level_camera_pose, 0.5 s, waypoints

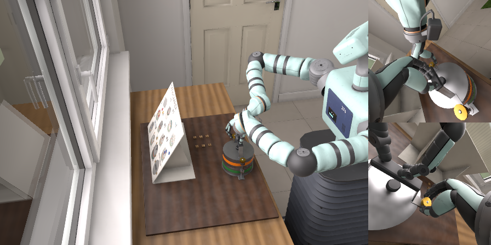R 193 1027 1237, 0 100 0, -98 0 20, 23, tips 13 22 104, 21 55 105, 6 60 106. L 200 977 1144, 0 100 0, 9 0 -100, 13, tips 12 -27 103, 20 -53 105, 5 -53 105. Base. Camera 1954, -3 61 80, 100 4 0
R548757559500600500402500520023t500500500i500500500m500500500 L550744536500600500509500400013t500500500i500500500m500500500 B500500500

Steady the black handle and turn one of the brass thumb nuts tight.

R548757559500600500411500455030t500497500i499506501m500501500 L550747536500600500509500400016t500500501i501496502m500499501
